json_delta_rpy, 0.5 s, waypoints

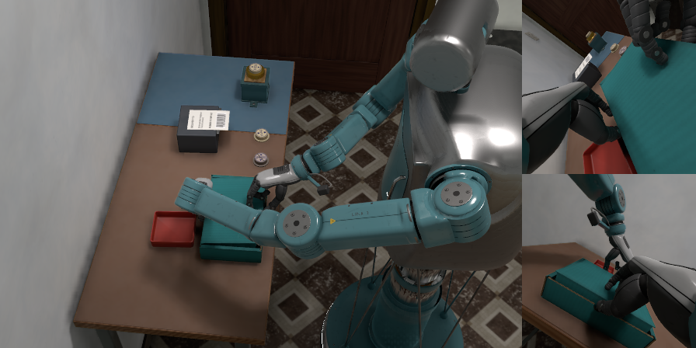R 443 19 926, 31 31 -90, 94 1 33, 14, tips 14 28 124, 16 68 125, 6 44 74. L 589 20 899, 11 0 -99, -5 100 0, 15, tips 17 -26 124, 15 -67 125, 6 -44 74. Base. Camera 349 962 2213, 6 -63 -77, -100 -9 0

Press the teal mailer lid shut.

{"right": {"position": {"x": -2.5, "y": -0.1, "z": -16.7}, "rotation": {"roll": -0.2, "pitch": 7.3, "yaw": 0.0}, "grip": 0.13, "thumb": {"thumb_x": 1.2, "thumb_y": -0.1, "thumb_z": -0.2}, "index": {"index_x": -1.1, "index_y": -2.4, "index_z": 0.2}, "middle": {"middle_x": -0.4, "middle_y": 0.2, "middle_z": -0.4}}, "left": {"position": {"x": -0.3, "y": -0.4, "z": 0.1}, "rotation": {"roll": 0.0, "pitch": -0.1, "yaw": 0.1}, "thumb": {"thumb_x": 0.6, "thumb_y": -0.9, "thumb_z": 0.0}, "index": {"index_x": -0.3, "index_y": 0.2, "index_z": -0.2}, "middle": {"middle_x": -0.1, "middle_y": 0.0, "middle_z": 0.1}}, "base": {"forward": 0.1, "left": 0.1, "turn_left": 0.0}}
